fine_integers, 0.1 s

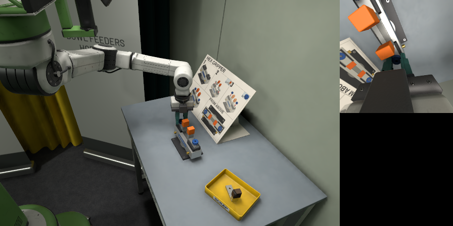R 760 244 104, 0 0 -100, -100 1 0, 25. Base. Camera 613 -541 760, 9 79 -61, 99 -11 1
76009,24397,10376,22035,-22356,31,2469,0,0,0

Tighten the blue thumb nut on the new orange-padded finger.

75990,24319,10437,18818,-25117,25,0,-1,-1,2
